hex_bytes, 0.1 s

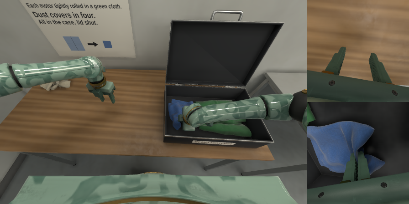R 167 578 288, 3 93 36, -6 36 -93, 3. L -239 489 363, 0 100 -1, 98 0 -19, 50. Base. Head 0 54. Camera 627, 0 81 58, 100 0 0

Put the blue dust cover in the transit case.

7FE80A82B800800800F9F8008008008008008008C1800800800800800
